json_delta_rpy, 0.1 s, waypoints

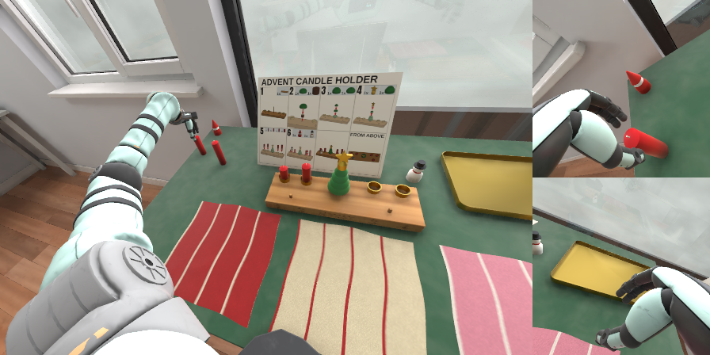R 611 -275 168, -1 34 -94, 100 3 0, 49, tips 13 8 105, 18 70 105, 3 70 105. L 480 755 99, 0 0 -100, -69 -73 0, 42, tips 13 -12 105, 17 -67 105, 3 -67 105. Base. Head 40 36. Camera 185 57 510, 46 52 -72, 62 -77 -15

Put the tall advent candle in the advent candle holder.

{"right": {"position": {"x": -0.2, "y": -0.2, "z": 0.1}, "rotation": {"roll": -0.2, "pitch": -0.1, "yaw": 0.2}, "grip": 0.62, "thumb": {"thumb_x": 0.1, "thumb_y": -0.5, "thumb_z": 0.0}, "index": {"index_x": 0.0, "index_y": -0.3, "index_z": 0.0}, "middle": {"middle_x": 0.1, "middle_y": -1.6, "middle_z": 0.1}}, "left": {"position": {"x": -0.4, "y": -0.1, "z": -8.7}, "rotation": {"roll": 0.2, "pitch": -0.1, "yaw": -0.6}, "thumb": {"thumb_x": -0.1, "thumb_y": -0.1, "thumb_z": 0.0}, "index": {"index_x": 0.9, "index_y": 0.0, "index_z": -0.1}}, "base": {"forward": 0.1, "left": 0.0, "turn_left": 0.0}}
